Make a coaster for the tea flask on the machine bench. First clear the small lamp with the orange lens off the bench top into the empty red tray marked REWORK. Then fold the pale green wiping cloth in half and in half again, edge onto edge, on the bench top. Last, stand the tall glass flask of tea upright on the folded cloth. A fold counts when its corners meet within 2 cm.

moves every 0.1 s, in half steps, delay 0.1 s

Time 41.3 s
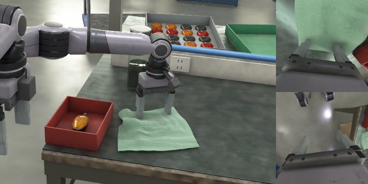C527 R449619430500600500518500598094e434577362 L521670547500600500406500467084e450611535

L502512501500500500508
L503512503
hold
hold
L504512495500496500500
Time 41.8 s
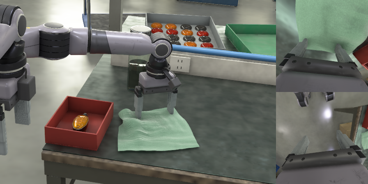C527 R449619430500600500518500598094e434577362 L521670547500600500406500467091e450611534

L507510488500494500500
L510510482500492500500
L511506478500494500500
L507498480
L502484486
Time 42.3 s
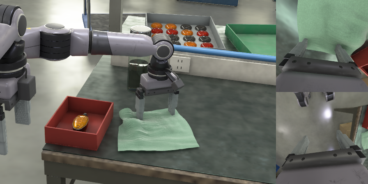C527 R449619431500600500518500598094e434577362 L523670544500600501407500462092e451611533

L495462491
L490446487498500499492
L477452471498504499500
L463464451500508500482e462482555
L448480434500510500500
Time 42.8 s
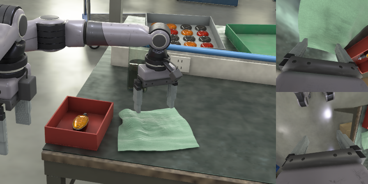C527 R449619431500600500518500598094e434577362 L519660539501600500407501464092e447607539

L443490424500512500474
L446496427500512500500
L453498435500510500500
L467498452500508500500
L479498472499506502500
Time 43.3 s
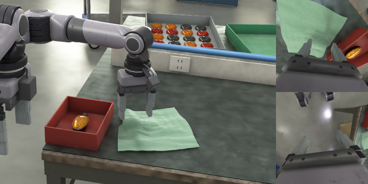C527 R449619431500600500518500598094e434578362 L505657521502600501404502473066e438606550

L490500487
L497502495499500502497
hold
L500500500
hold
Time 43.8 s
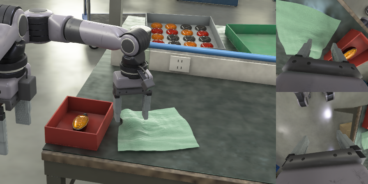C527 R449619431500600500518500598094e434578362 L504657519501600500403501475066e438606550

hold
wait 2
L496506507500504500500
L491512514500510500494
L486520523499514502500
L485526524499514502500
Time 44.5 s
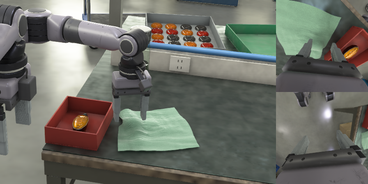C527 R449619431500600500518500598094e434578362 L502659521501600500402501480063e437607551

L492532516499510502500
L496532507
L499534502
L500532500501500498500
L500528500
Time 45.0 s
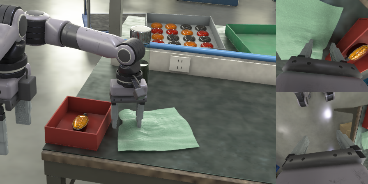C527 R449619431500600500518500598094e434578362 L501667524500600499401500485057e434609553

L500522500
L500512500
hold
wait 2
L500506500500500503494
hold
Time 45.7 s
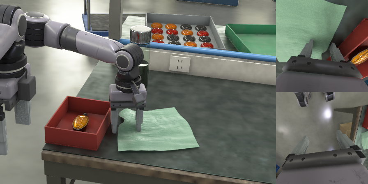C527 R449619430500600500518500598094e434578362 L501670524502600500401502485057e434610553

hold
hold
hold
hold
L498508499499500502493
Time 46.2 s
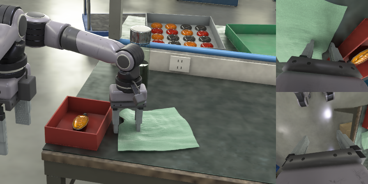C527 R449619430500600500518500598094e434578362 L501670524501600500401501485051e434610553

L502508501
L502506501500500503497
L504506501
L504508501
L506508502500500500500
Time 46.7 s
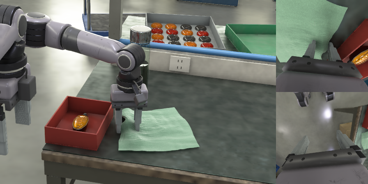C527 R449619430500600500518500598094e434578362 L502670524501600500401501485041e435610553

L506508502501500498494
L504506501
hold
L500506500499500502500
L500506500499500502494
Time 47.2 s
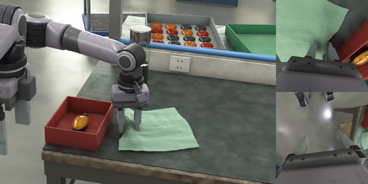C527 R449619430500600500518500598094e434578362 L503670524502600501401502485034e435611552

L503506500
L504506501502500501493
L506506502e507492495
L506508502499500502495e507492495
L509508502497500503500e505500494
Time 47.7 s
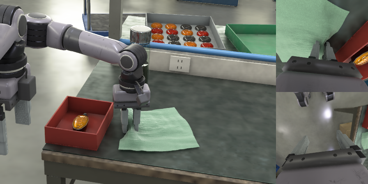C527 R449619430500600500518500598094e434578362 L503670524502600501401502485020e436610552

L507506501500500503494
L509508502500500503500
L507508501500500503497
L509508502
L510508503
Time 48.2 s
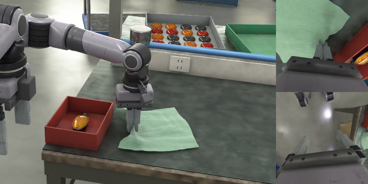C527 R449619430500600500518500598094e434578362 L505670524500600500401500485005e438610550

L510508503
L510508503
L509508502500500500490
hold
hold
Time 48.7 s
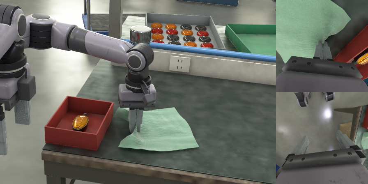C527 R449619430500600500518500598094e434578362 L507670524499600500401499485005e439610549

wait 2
L497498500500498500500
L488490498500494500500
L478474495499492504500
L475462492499490507500
L491456495497492516500
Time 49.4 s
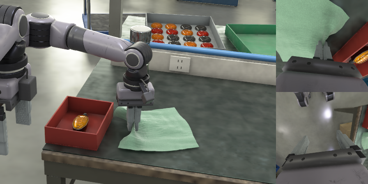C527 R449619431500600500518500598094e434578362 L504668524498600500402498482005e438609550

L512456502494494523500
L536462507494498523500
L551472511497500516500
L559488513500500503500
L560504516503500490500
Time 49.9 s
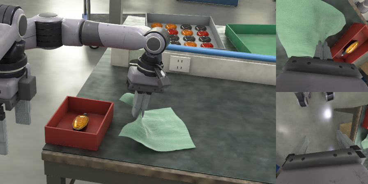C527 R449619431500600500518500598094e434577362 L509657525482598496404482478005e448606539

L548512514506500484500
L535512508504502485500
L519508505502502491500
L509504502501500496500
L502502501
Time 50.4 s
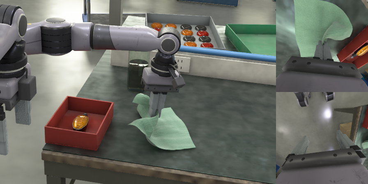C527 R449619431500600500518500598094e434577362 L520659527491600498403491478005e453606530

hold
hold
hold
hold
hold
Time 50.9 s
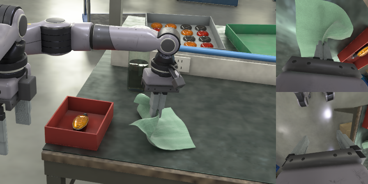C527 R449619431500600500518500598094e434578362 L520659527492600498403491478005e453606530

hold
hold
hold
hold
hold
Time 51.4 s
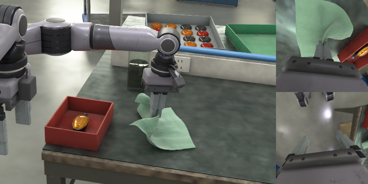C527 R449619431500600500518500598094e434578362 L520659527492600498403491478005e453606530

L509502502501500496500
L520504504502500491500
L536512507504500485500
L542516509505500481500
L536518507504500483500
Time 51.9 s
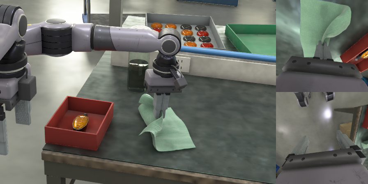C527 R449619431500600500518500598094e434578362 L524660528497600500403497478005e453606529

L526514506503500487500
L515508504
hold
hold
hold
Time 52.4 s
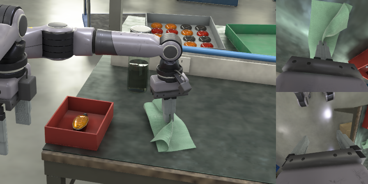C527 R449619431500600500518500598094e434578362 L530663529507600502403507478003e454608527

hold
hold
hold
hold
L507508501501500496517
L513516503501500493539
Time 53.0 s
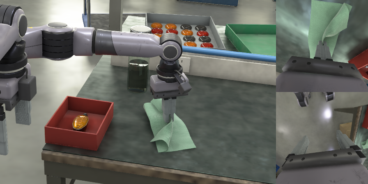C527 R449619431500600500518500598094e434578362 L530663529507600502403507478003e454608527

L516518503502500491500
L517514504502500491500
L513508503502500494500
L504504501
hold
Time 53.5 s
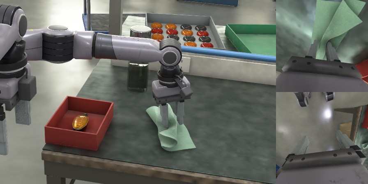C527 R449619431500600500518500598094e434578362 L534667530513599503403513478042e454610527

hold
hold
hold
hold
L510498503501500493500
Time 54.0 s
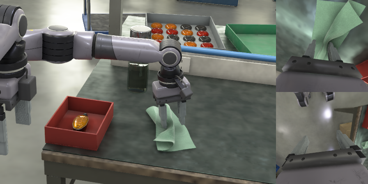C527 R449619431500600500518500598094e434578362 L534667530513599503403514478042e454610527

L522494505503500487500
L532492508504500483500
L538490508504500480500
L535490508505500481500
L526492506504500485500
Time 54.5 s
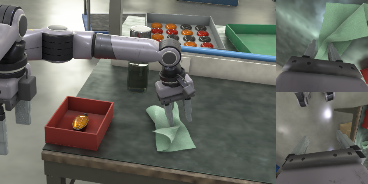C527 R449619431500600500518500598094e434578362 L540665531525597505406525479042e454610528

L516494503502500491500e499490502
Le499492502
hold
hold
hold
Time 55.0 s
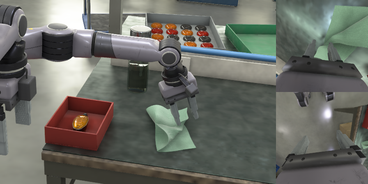C527 R449619431500600500518500598094e434578362 L544664532532595507408532479042e454609528

hold
hold
hold
hold
hold
